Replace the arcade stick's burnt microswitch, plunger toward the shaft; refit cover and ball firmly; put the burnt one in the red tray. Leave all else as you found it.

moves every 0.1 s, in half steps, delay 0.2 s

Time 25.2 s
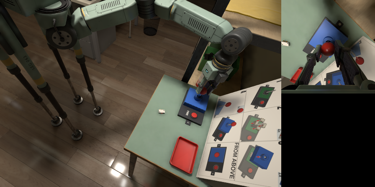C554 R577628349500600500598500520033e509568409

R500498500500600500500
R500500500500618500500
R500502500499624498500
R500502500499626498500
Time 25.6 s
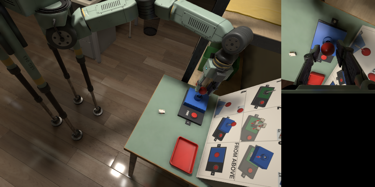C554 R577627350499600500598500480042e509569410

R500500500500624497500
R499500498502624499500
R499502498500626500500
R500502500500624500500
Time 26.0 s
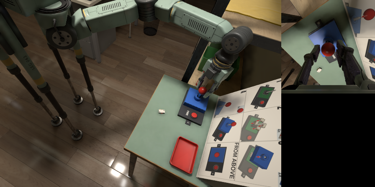C554 R577627350500600500546500411042e510572410

R501502502500622500500
R500500500499622498500
R502500499499624498500
R500500500499624498500
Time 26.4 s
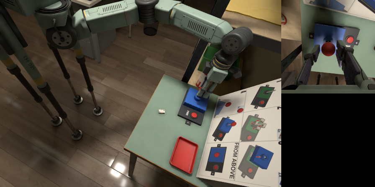C554 R577627350500600500460500408042e510574410

R500500500502622499500
R500502500502622499500
R499502498500624500500
R500500500500624500500
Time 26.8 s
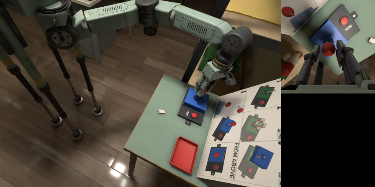C554 R577627350500600500403500474042e511576411

R500500500500624500500
R500500500500626500500
R500502500500622500500
R500500500499622498500
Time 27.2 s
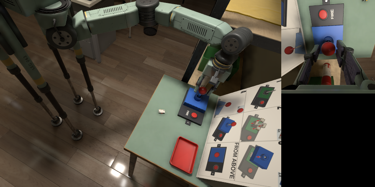C554 R577628350500600500419500559042e511578410

R500500500499622498500
R500500500500600500500
R500502500500570500500
R500502500500538500500
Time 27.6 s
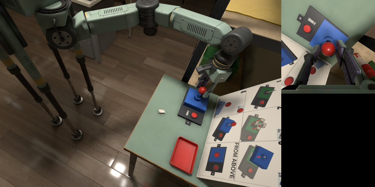C554 R577628350500600499494501600042e511579411

R500500500
hold
hold
R500500500500492500460
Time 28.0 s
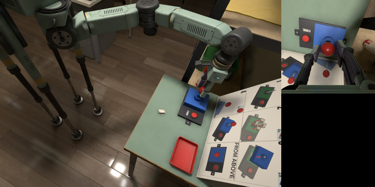C554 R577628350500600500527500596042e511580411

R500500500500478500460
R500500500500440500460
R500500500500404500463
R500500500500386500500
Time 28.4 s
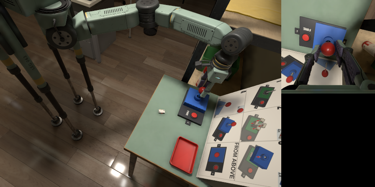C554 R577628349500600500520500598037e511579411

R500500500501380502500
R500500500501382502500
R500500500500382500500
R500500500500380500500
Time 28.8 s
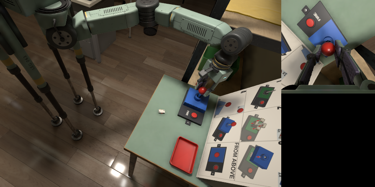C554 R577628350500600500447500585033e511578411

R502500499500382500500
R502500499500380500500
R502500499498382501500
R502500499498382501500e500500500
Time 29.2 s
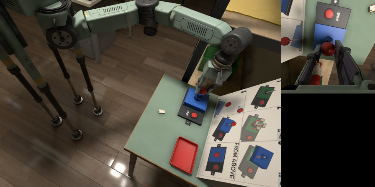C554 R577628350500600500401500517033e511577411

R502500499498378501500
R502500499500380503500
R503500500498382501500
R504500499498382501500
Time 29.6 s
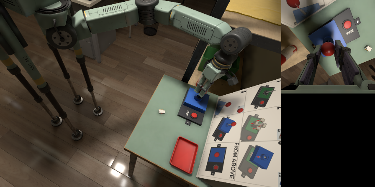C554 R577628350500600500422500437033e511576411

R504500499500380500500
R503498500500382500500
R503498500500382500500
R503498500500380500500
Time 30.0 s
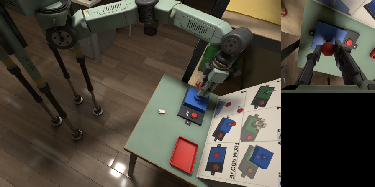C554 R577628349500600500497500400033e510574410

R503496500500380500500
R504496502500382500500
R504496502500380500500
R502494503500382500500
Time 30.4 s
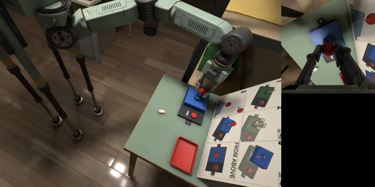C554 R577628349500600500572500431033e510571410

R501494502500390500500
R501494502500426500500
hold
hold
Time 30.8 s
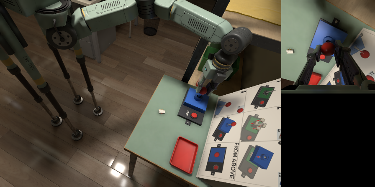C554 R577628349500600500600500507033e509568410

hold
R500500500
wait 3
R501496502500508500510
R501494502500522500509
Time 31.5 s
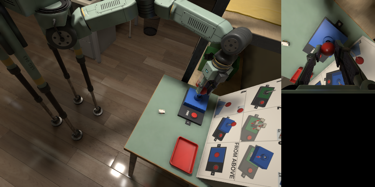C554 R577628349500600500598500520033e509568410

R501494502500560500500
R500500500500598500500
R500502500500620500500
R500502500500624500500
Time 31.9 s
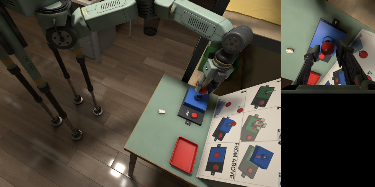C554 R577627350500600500600500491042e509568410

R500502500502626499500
R500502500502626499500
R500500500500624500500
R500500500500626500500
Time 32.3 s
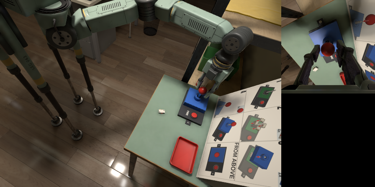C554 R577627350500600500556500417042e510571410

R500500500499624498500
R500500500499622498500
R500500500500624500500
R500502500500622500500
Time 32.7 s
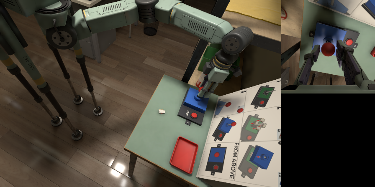C554 R577627350500600500469500405042e510573410

R499502498500622500500
R500500500499624498500
R500500500499624498500
R500502500502626499500
